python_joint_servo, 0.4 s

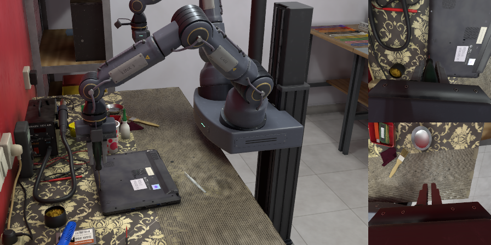R joints 0 3 -23 111 -20 60 -13, 341 -378 233, 0 0 -100, 0 -100 0, 8. L joints 12 45 5 75 -28 60 -83, 566 301 126, 0 1 -100, -100 -2 0, 26. Torso joints 497. Base. Camera 588 1452 747, -22 -89 -41, -97 23 1
right.servo_j([-0.004, 0.052, -0.397, 1.944, -0.349, 1.039, -0.234])
right.gripper.move(0.008)
left.servo_j([0.202, 0.786, 0.092, 1.311, -0.486, 1.045, -1.443])
left.gripper.move(0.026)
torso.move(0.497)
base.move(0.000, 0.000, 0.000)

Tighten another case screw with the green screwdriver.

right.servo_j([-0.004, 0.052, -0.397, 1.944, -0.349, 1.040, -0.233])
right.gripper.move(0.009)
left.servo_j([0.321, 0.798, 0.279, 1.325, -0.629, 1.081, -2.272])
left.gripper.move(0.000)
